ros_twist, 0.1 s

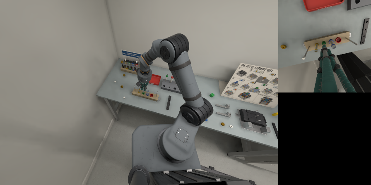R 501 105 109, 0 0 -100, 17 -99 0, 13. Camera 9 166 824, 54 -2 -84, -5 -100 0

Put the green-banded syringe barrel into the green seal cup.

twist: {linear: {x: 0.000, y: 0.000, z: -0.020}, angular: {x: 0.00, y: 0.00, z: 0.00}}
gripper: {position: 0.008}
